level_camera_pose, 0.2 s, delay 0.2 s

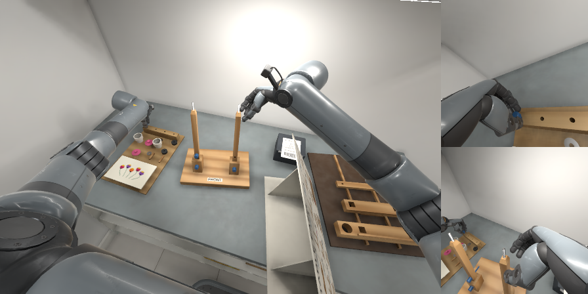R 82 392 488, -58 81 -11, 6 18 98, 36, tips 17 21 123, 26 73 125, 6 73 124, -15 73 121. L -365 613 692, 1 100 -1, 23 -1 -97, 10, tips 17 -31 124, 24 -58 125, 6 -58 125, -13 -40 67. Base. Head 17 49. Camera 685, 0 75 66, 100 0 0
R521598372442581489506518598036t500500500i500500500m500500500r500500500 L409653423501600499523499403010t500500500i500500500m500500500r500500500 B500500500 E500500

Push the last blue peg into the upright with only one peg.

Rt500499500i500499500r500499500 L409653423501600499523499403000t502481494i500505497m500509497r500500497
